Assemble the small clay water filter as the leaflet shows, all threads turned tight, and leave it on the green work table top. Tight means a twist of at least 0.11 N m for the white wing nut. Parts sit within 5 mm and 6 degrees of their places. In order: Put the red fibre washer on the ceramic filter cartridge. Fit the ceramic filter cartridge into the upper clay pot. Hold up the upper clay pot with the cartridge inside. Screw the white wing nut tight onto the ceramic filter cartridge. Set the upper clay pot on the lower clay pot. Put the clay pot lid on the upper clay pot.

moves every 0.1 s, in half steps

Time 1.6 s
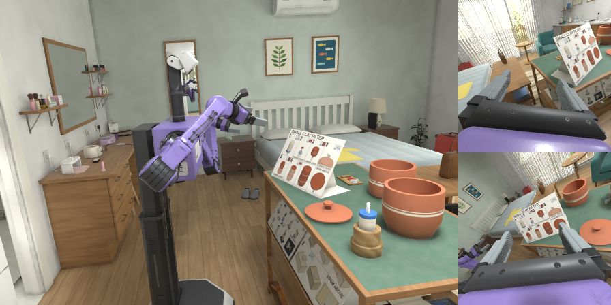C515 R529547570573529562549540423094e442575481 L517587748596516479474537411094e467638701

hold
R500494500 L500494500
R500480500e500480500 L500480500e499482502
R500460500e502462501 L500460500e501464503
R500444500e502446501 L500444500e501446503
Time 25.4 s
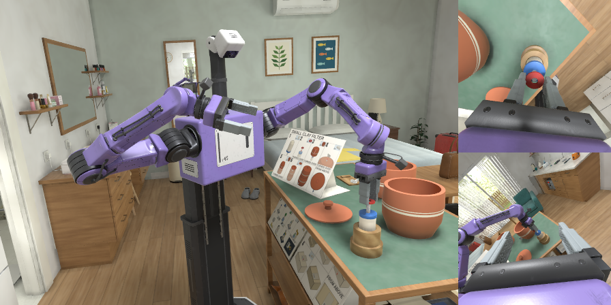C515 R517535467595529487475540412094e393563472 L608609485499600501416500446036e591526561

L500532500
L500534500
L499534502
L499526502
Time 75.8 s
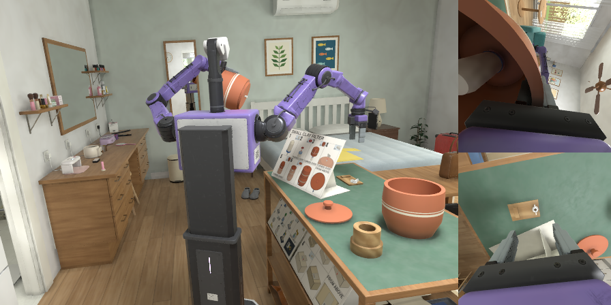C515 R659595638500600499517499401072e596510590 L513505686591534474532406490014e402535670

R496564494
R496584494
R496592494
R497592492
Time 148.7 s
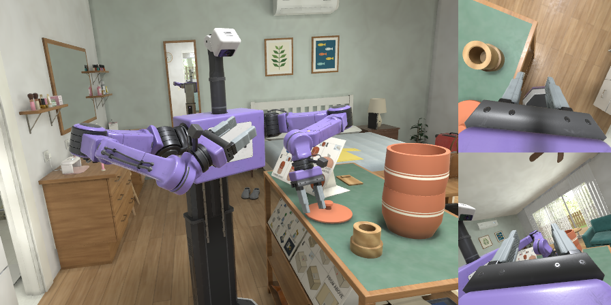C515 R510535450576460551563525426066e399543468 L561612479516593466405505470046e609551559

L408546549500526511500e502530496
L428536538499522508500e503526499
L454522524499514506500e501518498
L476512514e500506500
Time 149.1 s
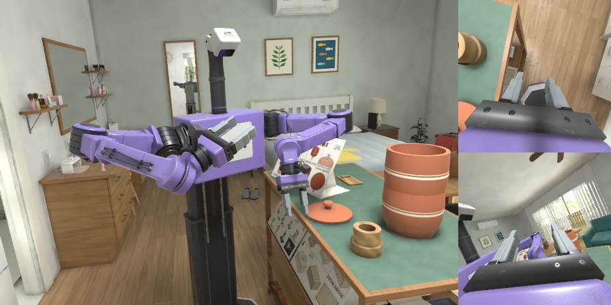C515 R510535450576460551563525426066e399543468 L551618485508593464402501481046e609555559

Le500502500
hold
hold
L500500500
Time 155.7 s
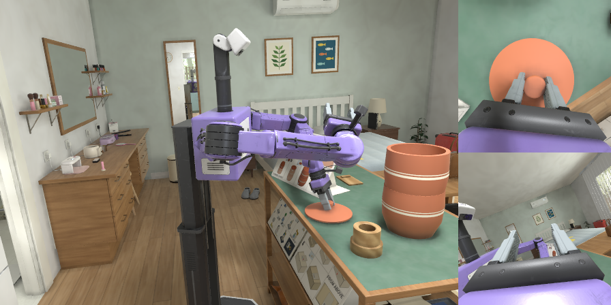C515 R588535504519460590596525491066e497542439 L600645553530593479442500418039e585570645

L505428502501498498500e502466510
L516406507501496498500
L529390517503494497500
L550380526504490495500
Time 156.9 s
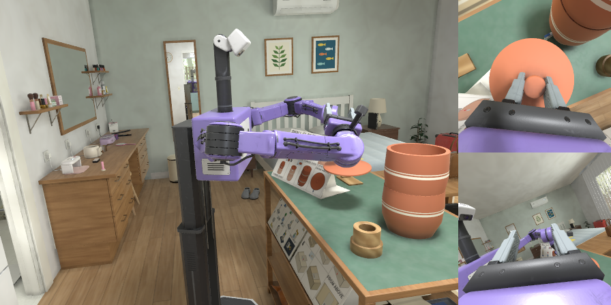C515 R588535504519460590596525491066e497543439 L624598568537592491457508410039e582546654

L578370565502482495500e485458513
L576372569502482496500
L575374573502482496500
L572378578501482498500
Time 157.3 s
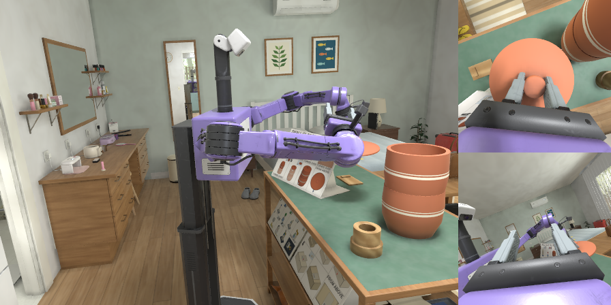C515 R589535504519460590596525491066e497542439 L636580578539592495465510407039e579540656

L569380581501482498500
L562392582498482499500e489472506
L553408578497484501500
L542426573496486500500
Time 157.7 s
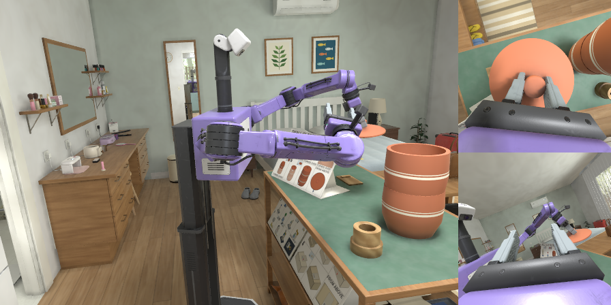C515 R589535504519460590596525491066e497542439 L646564589539592499474510404039e578535657

L535444568495488502500
L530456570493488501500
L530466581489486504500
L524476583489488504500
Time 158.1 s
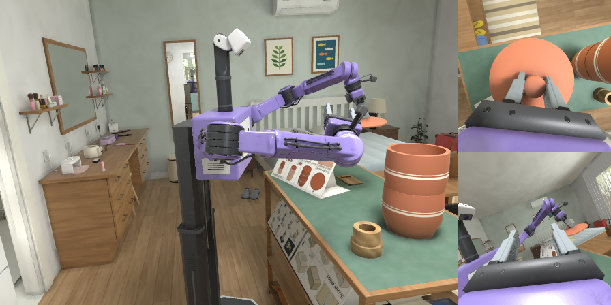C515 R589535504519460590596525491066e497542439 L652558600538593498480506402039e576534659

L520488579488490503500
L512494558490494502500
L506496536
L500496515497498501500
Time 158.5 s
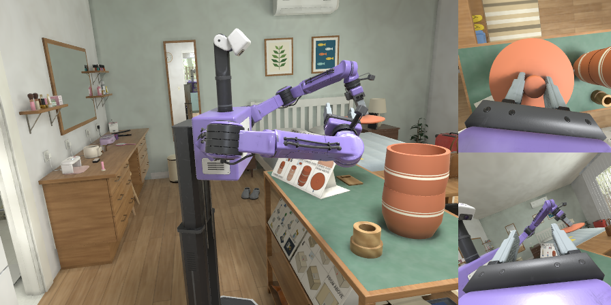C515 R589535504519460590596525491066e497542439 L654557610536593494484500401039e574535664

hold
L496494498
hold
hold
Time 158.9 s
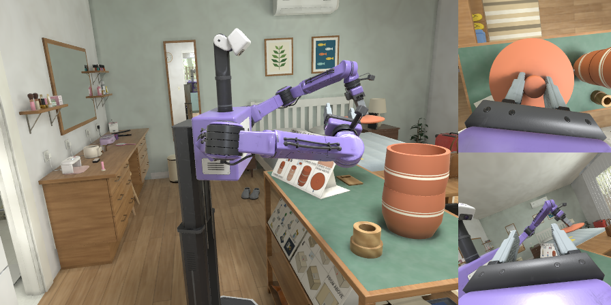C515 R589535504519460590596525491066e497542439 L655557611536593494484500401039e574535664

B500500496
B500500485
B500500469
L496494494 B500500452
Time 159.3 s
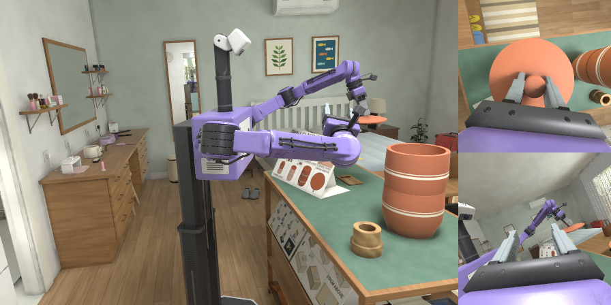C515 R586535501522460589596525487066e492542439 L656557605536593493481500402039e577535660

R494500493 L496492489 B500500439
R492500492 B500500429
L494492493 B500500423
B500500420
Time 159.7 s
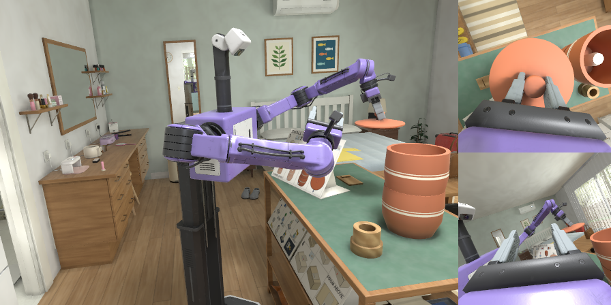C515 R571535482538460583592525470066e467542440 L659557572534593486463500407039e592535641

B500500422
B500500427
B500500436
B500500448
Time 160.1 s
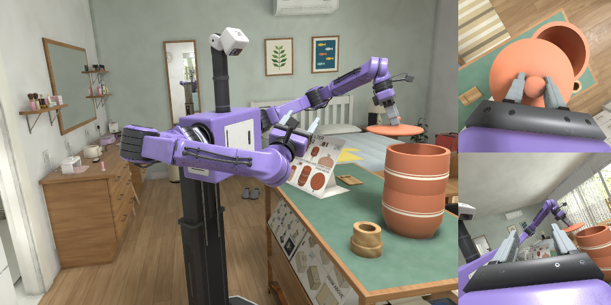C515 R550535466554460574584525452066e440542446 L654557536530593480445500417039e603535618

B500500463
R500498504 L499496506 B500500479
R502498505 L500496509
R504498506 L502496510e501506503
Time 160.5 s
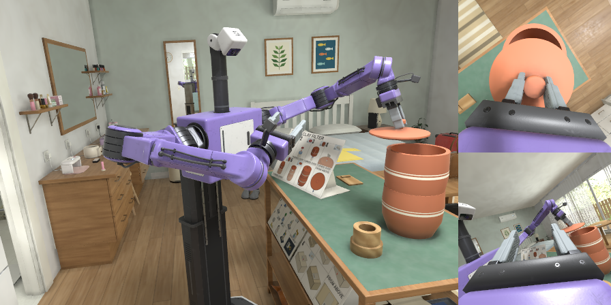C515 R542535462560460570580525446066e431542449 L651557523529593478439500421039e606535609

Le502508501
L498494504
hold
hold
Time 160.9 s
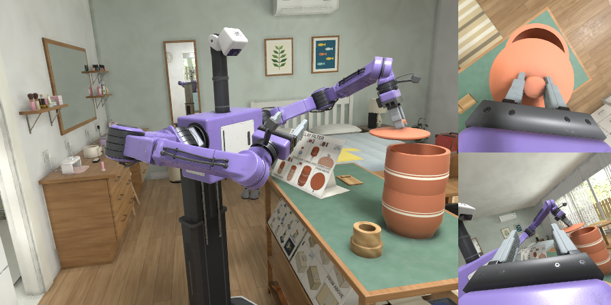C515 R543535462559460570580525446066e431542449 L652557525529593478439500421039e606536609

hold
hold
hold
L511498490
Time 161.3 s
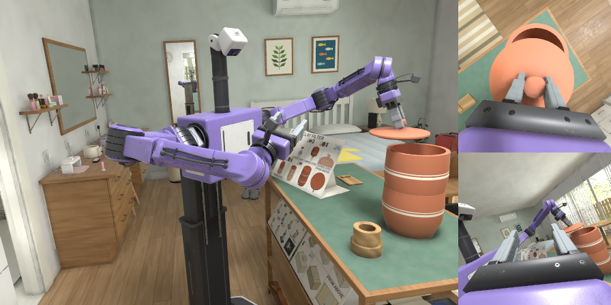C515 R543535462559460570580525446066e431542449 L652557525529593478439500421039e606536609

L526502476
L544508460
L554514452
L554522452
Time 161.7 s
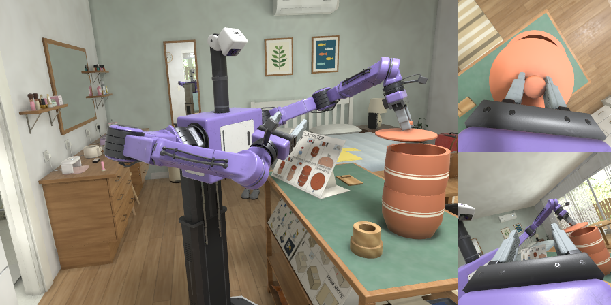C515 R543535462559460570580525446066e431542449 L657558520529593478439500421039e606536603

L546528461
L531532474499500497500
L516532488
L506522496
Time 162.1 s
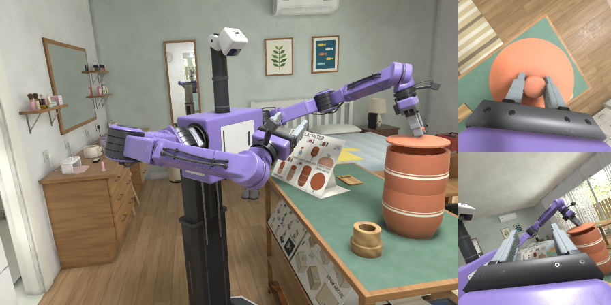C515 R543535462559460570580525446066e431542449 L663564515529593478439500421039e606538596

hold
hold
hold
hold
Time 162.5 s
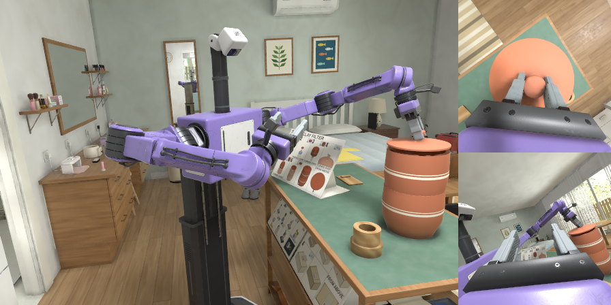C515 R543535462559460570580525446066e431542449 L664566515529593477439500421039e606539596

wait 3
L495492502
L493492501
hold
hold
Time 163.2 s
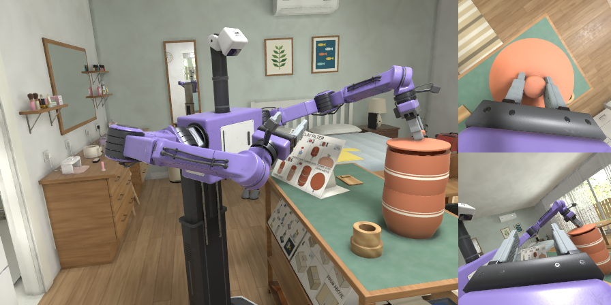C515 R543535462559460570580525446066e431542449 L663566515529593477439500421039e606539596

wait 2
L497496501
L500500500
L500504500
L500508500e502512501
L497510501
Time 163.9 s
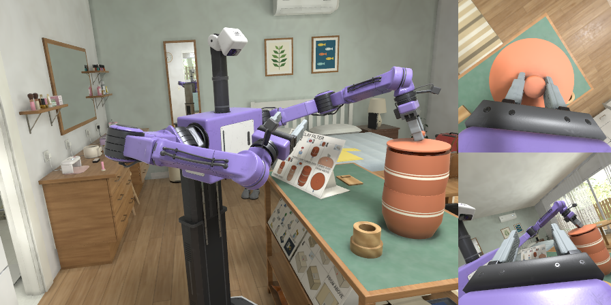C515 R543535462559460570580525446066e431542449 L664567514529593477439500421039e606539596

L497512501
L495512502
L496510500
L495508502
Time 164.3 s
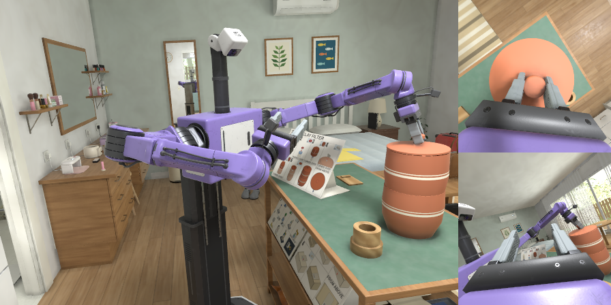C515 R543535462559460570580525446066e431543449 L664569514529593477439500421039e607541597

L497504501
L497502501
L497494501
hold
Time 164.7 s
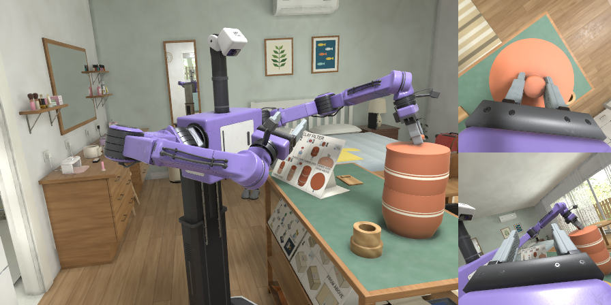C515 R543535462559460570580525446066e431543449 L663570514529593477439500421039e607541597

hold
hold
hold
hold
L499498502501500498526
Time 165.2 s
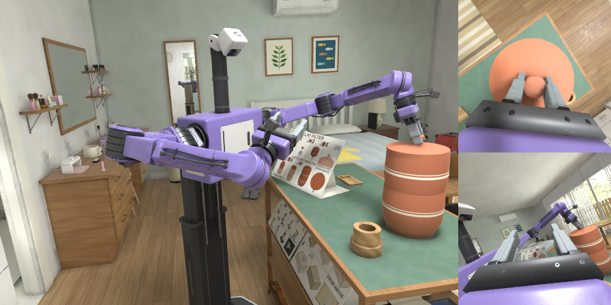C515 R543535462559460570580525446066e431543449 L663570514529593477439500421039e607541597

hold
hold
L500502500
hold
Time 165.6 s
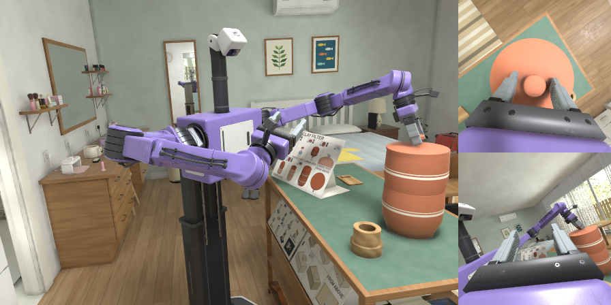C515 R542535462559460570580525446066e431543449 L663569515530593477439500421065e607541597

hold
hold
hold
L497494501
L493482506
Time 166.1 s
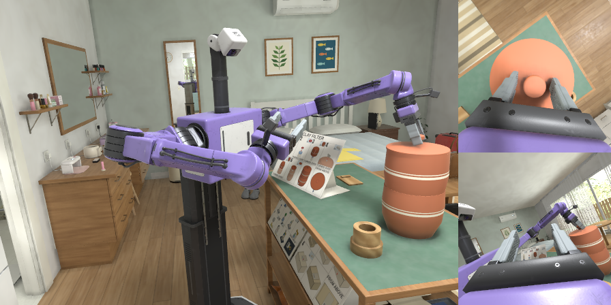C515 R543535462559460570580525446066e431543449 L663569514530593478439500421065e607541597

L489462510
L482440516
L473422521
L464412528
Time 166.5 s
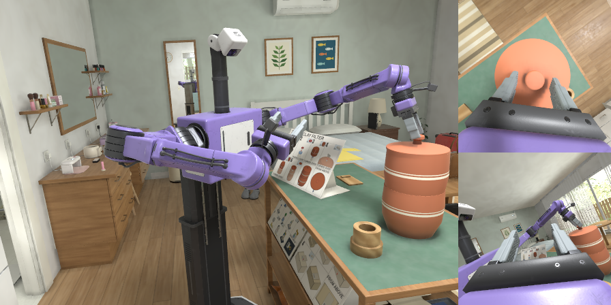C515 R543535462559460570580525446066e431543449 L661563516530593477439500421065e606538598

L454412534
L443422545e493472545
L433434553e495480559
L425448561
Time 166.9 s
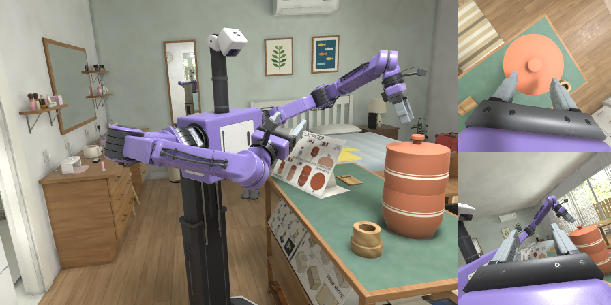C515 R543535462559460570580525446066e431543449 L654551522530593477439500421065e605533604

L425458561
L433468553
L447478540
L465488524
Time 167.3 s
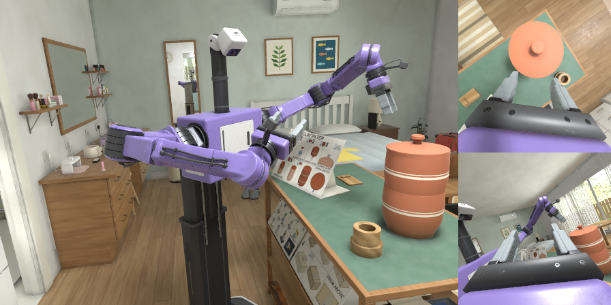C515 R543535462559460570580525446066e431542449 L643545530530592477439500421065e604531614

hold
hold
L499500502
hold
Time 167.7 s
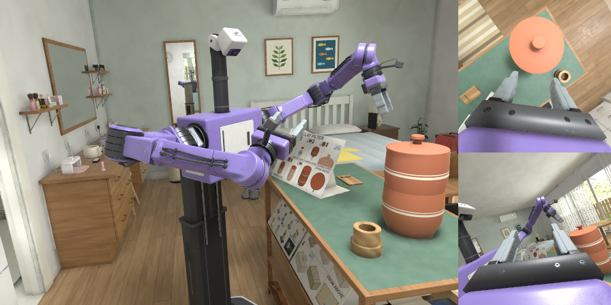C515 R543535462559460570580525446066e431542449 L641544531530593477439500421065e604531616

hold
hold
hold
hold
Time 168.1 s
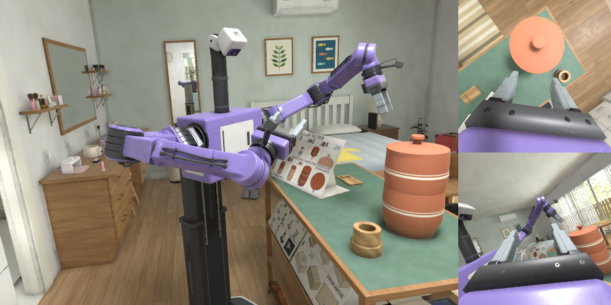C515 R543535462559460570580525446066e431542449 L641544531530593477439500421065e604531616

L501502498
hold
hold
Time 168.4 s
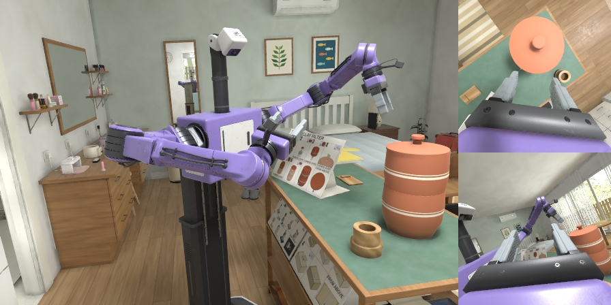C515 R543535462559460570580525446066e431542449 L641544531530593477439500421065e604531616

L500500500
hold
hold
hold
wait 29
done
